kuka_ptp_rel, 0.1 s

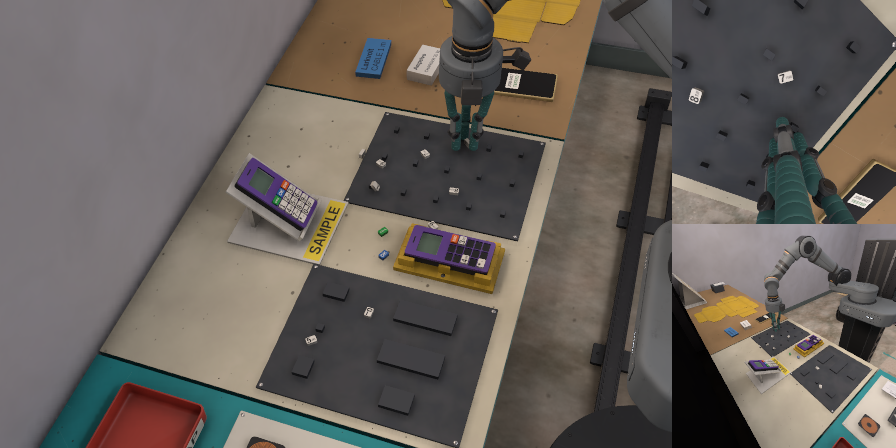R joints 81 -59 46 90 -14 51 -111, 473 -315 802, 1 -1 -100, 97 -25 1, 19. Torso joints 689. Camera 265 735 1830, 27 -59 -76, -94 -34 -7

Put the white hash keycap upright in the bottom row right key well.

PTP_REL {A1 -0.56, A2 0.28, A3 -0.20, A4 -0.14, A5 -1.00, A6 0.76, A7 2.22}
GRIP(16.2)
